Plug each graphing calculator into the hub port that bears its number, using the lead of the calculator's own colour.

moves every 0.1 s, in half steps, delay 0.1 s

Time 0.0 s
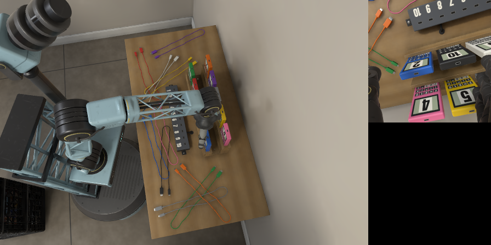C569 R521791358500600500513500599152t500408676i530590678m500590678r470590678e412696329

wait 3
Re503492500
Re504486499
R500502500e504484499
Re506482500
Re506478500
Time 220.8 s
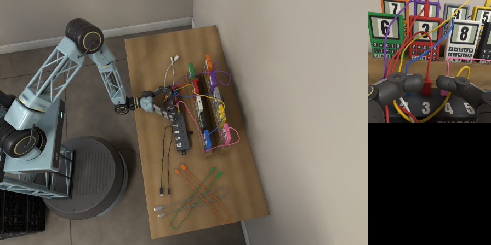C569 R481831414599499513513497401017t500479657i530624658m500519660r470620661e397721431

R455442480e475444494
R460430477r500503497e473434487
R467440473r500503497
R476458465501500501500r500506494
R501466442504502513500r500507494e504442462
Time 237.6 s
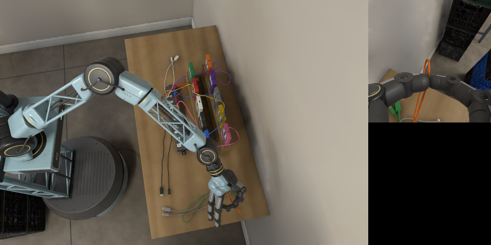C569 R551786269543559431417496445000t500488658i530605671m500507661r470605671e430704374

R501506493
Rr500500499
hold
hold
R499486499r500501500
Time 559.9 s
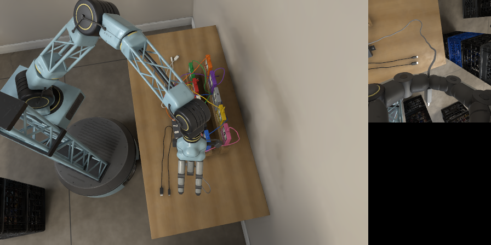C569 R505747304501594466494466406000t500487658i530605672m500507660r470604671e426676413

hold
hold
hold
hold
hold
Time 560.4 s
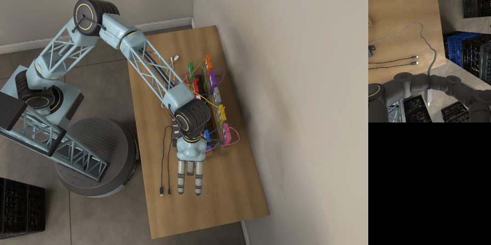C569 R505747304501594466494466406000t500487658i530605672m500507660r470604671e426676413

hold
R499494501492500500500
R499490501484500501500t500502499i500501499r500502499
R500486506479500501500i500503498m500497498r500504498e504520547
R500486503476500501500i500504497r500504498e504524552
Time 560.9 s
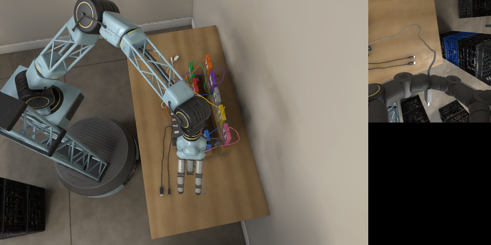C569 R505746304501592461494461408000t500487658i530605672m500507660r470605671e426677416

R501486504479500501500r500503498e503524551
R500486503479500501500e501522544
R500492500484500501500i500502499r500502499e501520533
R499496501490500501500i500502499r500502499e501514521
Ri500502499r500502499
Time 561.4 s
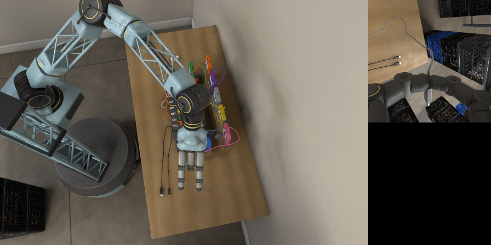C569 R505742305500583444495444417000t500487658i530610668m500507660r470610668e427683429

Ri500502499r500502499
Ri500502498r500502498
Ri500502498r500502498
hold
Ri500502499m500497499r500502499
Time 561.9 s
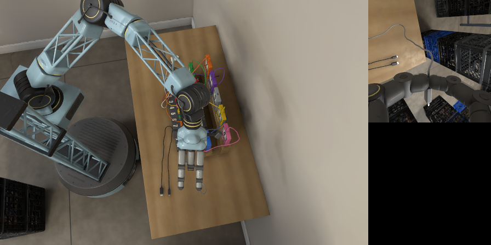C569 R505742305500582443495443418000t500487658i530612666m500507660r470612666e427684429

Rt500501499i500502499
hold
hold
hold
Rt500502499r500501499
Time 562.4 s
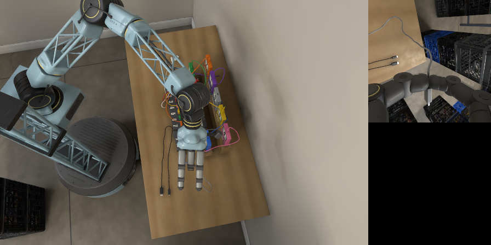C569 R505742305500582443495443418000t500487658i530615665m500507661r470614665e427684429

Rt500501500i500502498m500498499r500502498
hold
Ri500502498r500502498
Rt500501499i500502498r500502498
Ri500502498r500502498
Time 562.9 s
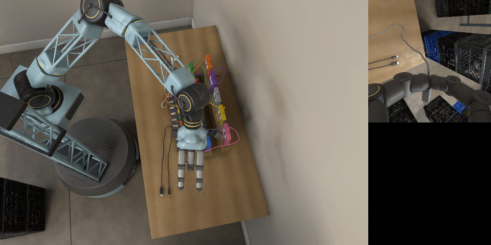C569 R505742305500582443495443418000t500487658i530616663m500507661r470616664e427684429

Ri500502498r500502498
Rr500502498
Rr500501499
hold
Ri500500501r500499501
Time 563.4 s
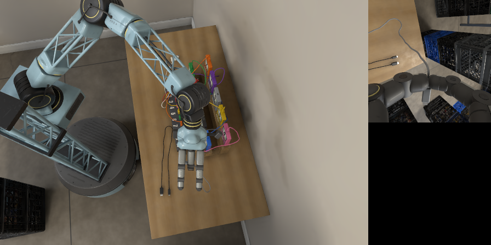C569 R505742305500582443495443418000t500487658i530619661m500507661r470619661e427684429

hold
Ri500501500
Ri500502498r500501500
hold
R500494500496502501500i500502498r500502499
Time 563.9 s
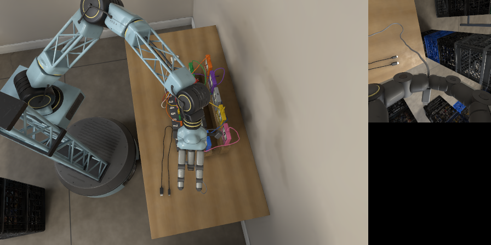C569 R505742305500582443495443418000t500487658i530620661m500507661r470618662e427684429

R501484501490504504500r500502498
R503472503484506510500r500502498
R501462501479510513500r500502498
R501458501475514514500r500501499
R503456503473514516500
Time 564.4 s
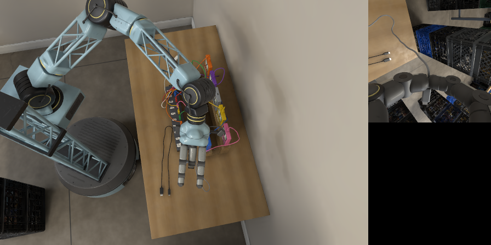C569 R505736305492575435495434425000t500487658i530622659m500507660r470621659e430690433

R504462501477512514500
R503472500483510508500
R499484499489506506500
R499494501
R500498500
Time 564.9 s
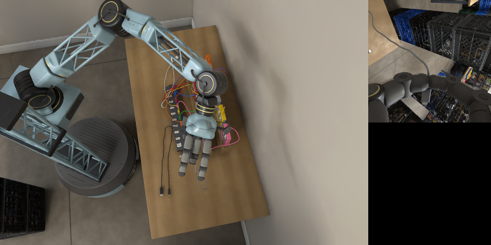C569 R506728305478561424495421438000t500487658i530622659m500507660r470621659e436701435

hold
hold
hold
R504500504493496499500
R508500508486492497500
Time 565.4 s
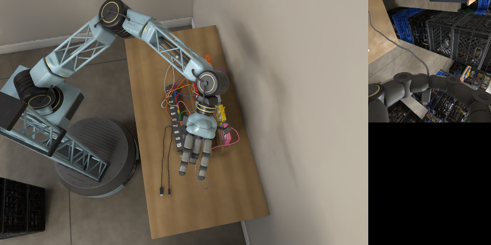C569 R506727305478561424495421439000t500487658i530622659m500507660r470621659e437702435

R513502516480488497500
R513502516477484497500
R511502514479486496500
R508500511484490496500
R506502506492494500500
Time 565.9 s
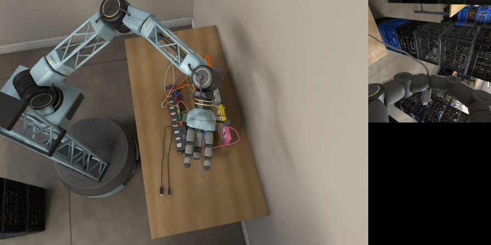C569 R509728308489546412499411454000t500487658i530622659m500507660r470621659e434710449

hold
hold
hold
hold
hold
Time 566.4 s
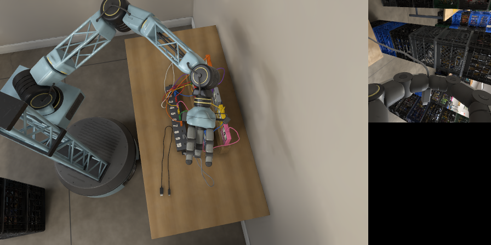C569 R510728309490544411500410456000t500487658i530622659m500507660r470621659e434711450

hold
Ri500503498m500499500r500503498
R499498501501500499500t500502499i500500501m500496498r500500501
R501498510507502490500i500496504r500497503
R501500521516502479500i500493506r500493506
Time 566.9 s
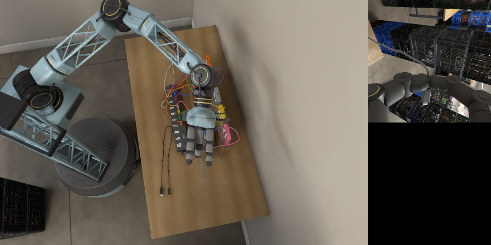C569 R510728309490544411500410456000t500487658i530624658m500507661r470624658e434710450

R504502535524502467500i500496504e467446504
R503502545533500459500i500497502r500494504e453430507
R506504551535496453500r500495503e438416508
R504504552534494452500r500495503e425410510
R504504555531490452500
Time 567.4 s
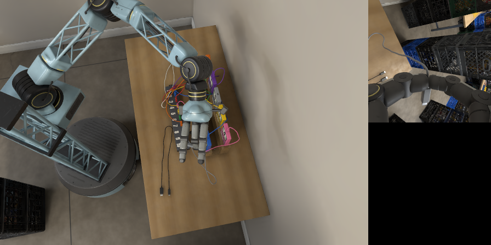C569 R512729318508564423474427437000t500487658i530614666m500506660r470614665e423695452

R506506557528486452500r500498502
R503506551524486456500e411418499
R501506547520486460500e417424490
R503506542517486466500e419424476
R501504533514488472500e429428463
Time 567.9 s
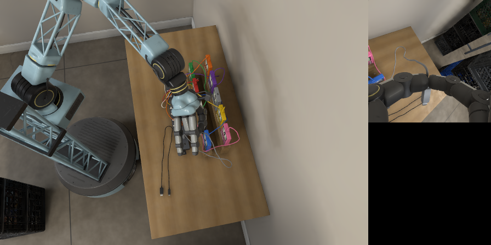C569 R514731333544569443457460419000t500487658i530611668m500506660r470611667e401673453

R500504525510488476500
R503506525508490477500
R503504525508490480500
R501502518507492484500
R500502511504494490500
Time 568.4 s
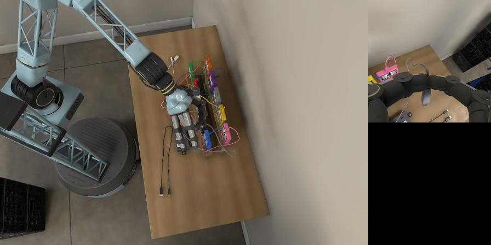C569 R515732341564561454459478412000t500487658i530611668m500506660r470611668e383655440

R501502510503496492500
R501502510503496492500
R499504507503496494500
R500502508503496494500
R501500510503496492500
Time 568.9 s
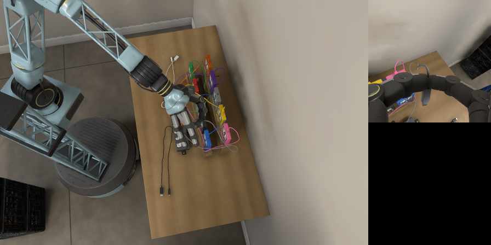C569 R516733343571557459461484410000t500487658i530611668m500506660r470611668e376647427

R500502506501496493500
R499506504503496494500
R501504513503496494500
R501498510504496493500
R500502508504496493500
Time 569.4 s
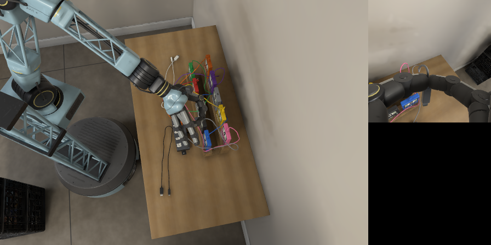C569 R516734346576553462463488408000t500487658i530611668m500506660r470611668e371641413

R499502507501496493500
R501498510501496493500
R500498511503494492500
R500500511504494490500
R501500513503494489500
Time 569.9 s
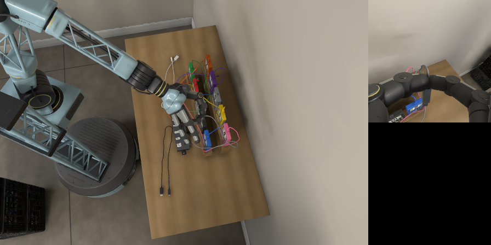C569 R516734348580549466465492407000t500487658i530611668m500506660r470611668e367639399

R500500514503494489500
R500502514504494490500
R503502511504494490500
R503502511501494490500
R500504514501494490500
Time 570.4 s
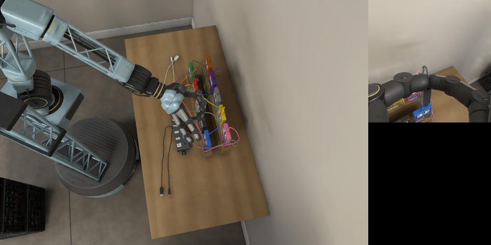C569 R517734351586541471469498405000t500487658i530611668m500506660r470611668e366638393

R500502511504494490500
R501502510504494490500
R501506518504490484500
R503508531504486476500
R504508530504486473500
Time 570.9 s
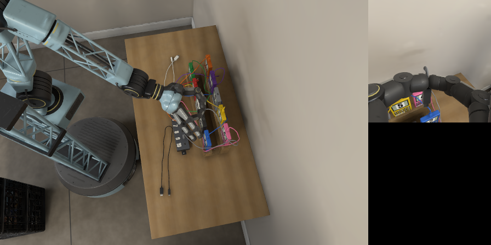C569 R518734355592532477475503403000t500487658i530611668m500506660r470611668e368638391

R504506524504488479500
R501504516503492486500e521506504
R499500504e511504506
hold
hold
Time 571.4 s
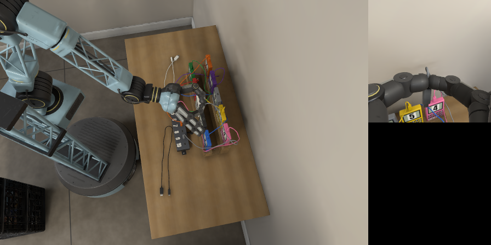C569 R518735361597517486484509402000t500487658i530611668m500506660r470611668e374640390

hold
hold
R501500504
R507502518499498499500
R517504537497498497500
R530508558496498496500
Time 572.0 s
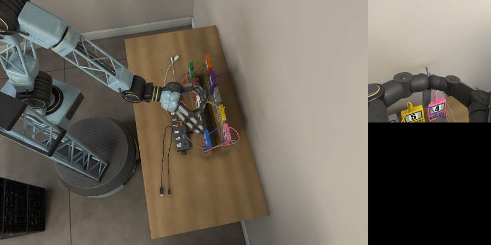C569 R520736363598516487485508401000t500487658i530611668m500506660r470611668e374640391

R538512575493498496500
R540514582492498494500
R540518582493498493500
R542522579493498493500
R542528576493498493500
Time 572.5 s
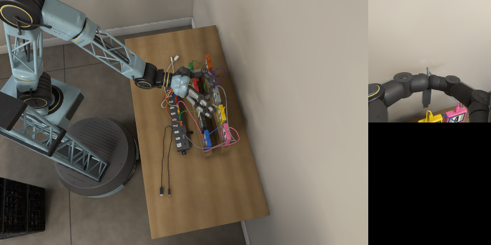C569 R530739383599511488487502401000t500487658i530611668m500506660r470611668e385645399

R541538572493498493500
R538550564493498493500
R535566549494498494500
R527578535496498496500
R520586520496498496500
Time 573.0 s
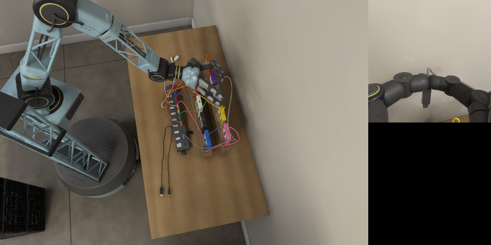C569 R541753400599505489489497401000t500487658i530611668m500506660r470611668e402655410

R514588511497498497500
R510578504
R506564500
R503546497
R501532499
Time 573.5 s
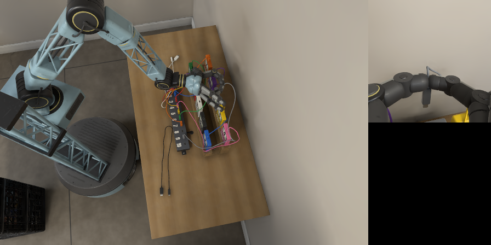C569 R545774402599504490490495401000t500487658i530611668m500506660r470611668e419670415

R500514500
hold
hold
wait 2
R496508499500500497500
R494514497499498496500
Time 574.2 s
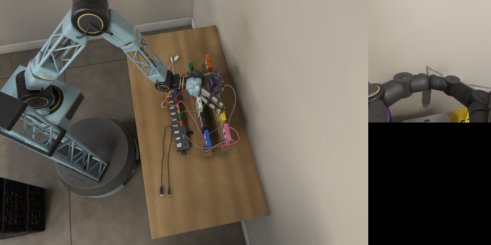C569 R545776402599504490490495401000t500487658i530611668m500506660r470611668e422672416

R493518496499498496500
R490518496500498494500
R492518497500498494500
R494514497
R499510496
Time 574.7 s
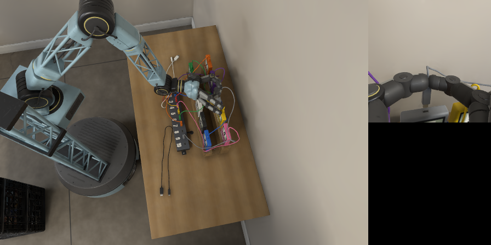C569 R543781401600499491491495401000t500487658i530611668m500506660r470611668e426677416

R501506499
R503504500
hold
hold
hold
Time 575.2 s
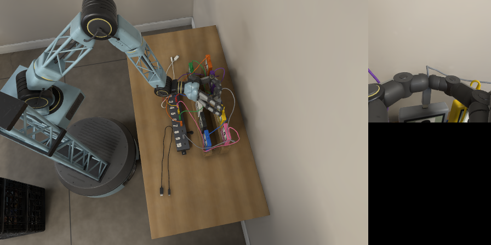C569 R543782401600499491491495401000t500487658i530611668m500506660r470611668e427678416

hold
R500500500
R501502501
R501504501
R501504501
R500504500
R500504500
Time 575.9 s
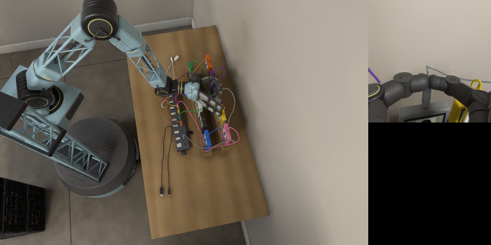C569 R543783401600499491491495401000t500487658i530611668m500506660r470611668e428679416

hold
hold
R499500499
hold
R497500497
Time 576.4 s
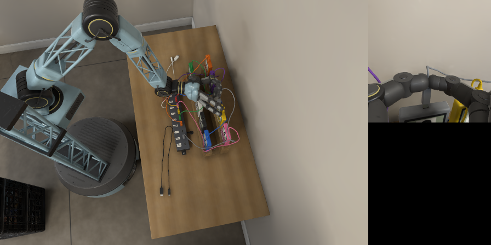C569 R543784401600499491491495401000t500487658i530611668m500506660r470611668e428679416

hold
R499502499
R499504499
hold
R499504501
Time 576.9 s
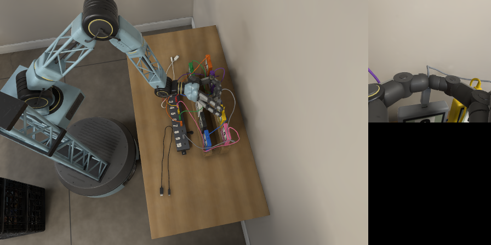C569 R543784400600499491491495401000t500487658i530611668m500506661r470611668e428679416

hold
hold
R499500499
R499498499
hold
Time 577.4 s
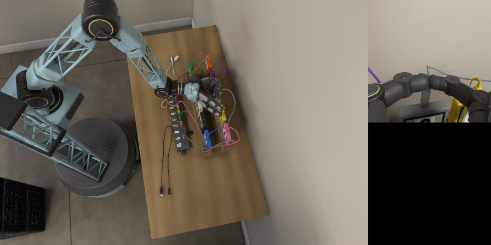C569 R543784400600499491491495401000t500487658i530611668m500506661r470611668e428679416

R500498500
R500498500
hold
hold
R500502500
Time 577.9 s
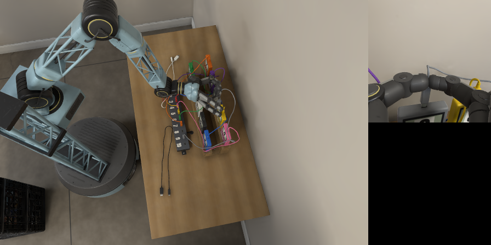C569 R543783400600499491491495401000t500487658i530611668m500506661r470611668e428679416

R500504500
R496504501
R493502501
R492502503
R489502503
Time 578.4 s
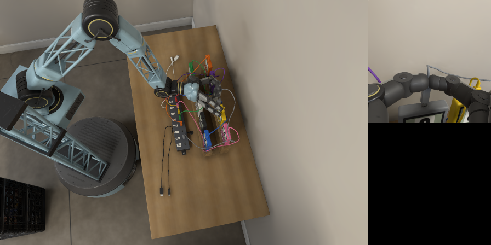C569 R542784401600499491491495401000t500487658i530611668m500506661r470611668e428679416

R487502504
R487502504
R493502501
hold
hold
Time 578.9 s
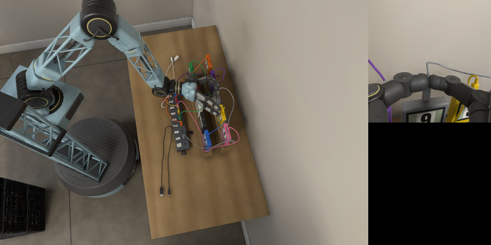C569 R540784401600499491491495401000t500487658i530611668m500506661r470611668e427678416

R499504501t500504497i500505496m500494496r500498501
R499506501499500501500t500506497i500502499m500492495r500495503
R499506501497502503500i500499500r500493504
R499508501i500498501r500492505
R499508501499502501500i500496502m500491495r500492504
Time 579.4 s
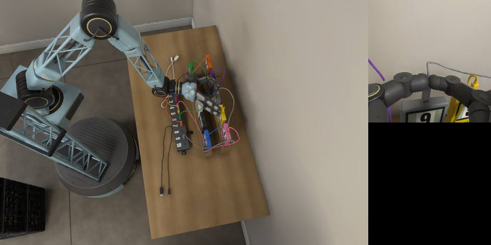C569 R540784401600499491491494401000t500487659i530611668m500507661r470607670e427678417

R500510500i500493504r500494503
Ri500492505r500495502
R499508501i500492504r500496502
hold
hold
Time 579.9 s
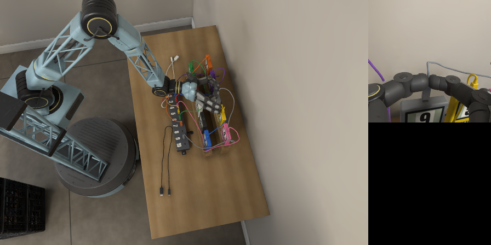C569 R540784401599499490490493401000t500487659i530602673m500507661r470597675e427679417

Rt500504498i500506497m500493496r500506497
Ri500506497r500506497
Ri500506497r500506497
Ri500505497r500506497
Ri500505497r500506497
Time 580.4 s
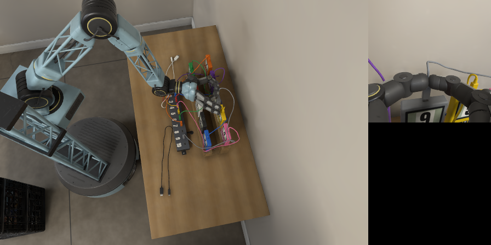C569 R540784401599500490490493401000t500487659i530605671m500507661r470602673e427679417

Rt500503498i500505497r500505497
Ri500505496r500505497
Ri500505496r500505497
hold
hold
